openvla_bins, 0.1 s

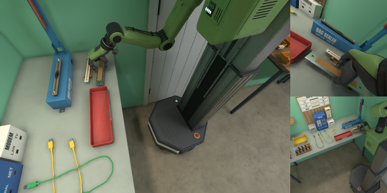R -243 -155 765, -4 54 84, -99 7 -9, 29, tips 15 24 124, 23 68 125, 6 68 125, -11 43 56. Base. Camera 1419, 4 -55 -84

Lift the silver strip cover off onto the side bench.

128 129 130 128 128 128 38 128 126 129 128 129 128 128 129 128 128 128 128 128 128 128
